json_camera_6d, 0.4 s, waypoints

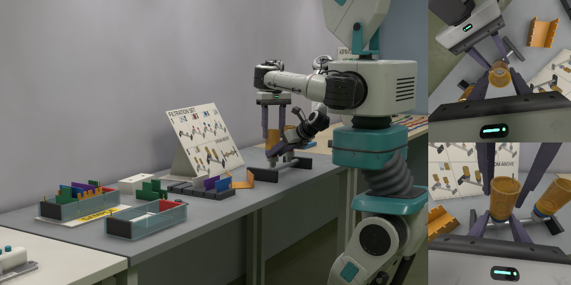R 236 43 2347, -55 47 70, 75 -9 65, 56. L 230 -30 2343, 0 99 16, -93 6 -36, 58. Base. Camera 1281, 0 -99 -15
{"right": {"position": [0.236, 0.043, 2.347], "rotation": [-0.370, -0.880, 0.300, 0.752, -0.094, 0.652], "gripper": 0.056}, "left": {"position": [0.230, -0.030, 2.343], "rotation": [0.367, 0.149, -0.918, -0.930, 0.056, -0.363], "gripper": 0.058}, "base": [0.000, 0.000, 0.000]}

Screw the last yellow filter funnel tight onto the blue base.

{"right": {"position": [0.237, 0.044, 2.348], "rotation": [-0.380, -0.876, 0.297, 0.747, -0.101, 0.657], "gripper": 0.081}, "left": {"position": [0.230, -0.030, 2.344], "rotation": [0.361, 0.150, -0.920, -0.933, 0.055, -0.357], "gripper": 0.076}, "base": [0.000, 0.000, 0.000]}
